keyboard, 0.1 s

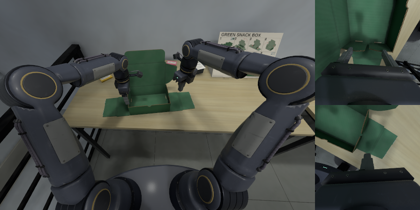R 124 466 476, -8 100 3, 80 4 60, 0. L -172 528 480, 0 100 2, 9 2 -100, 89. Base. Head -5 52. Camera 615, 0 79 62, 100 0 0

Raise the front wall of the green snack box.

R> d24 f7 w11 k1 e6 l1
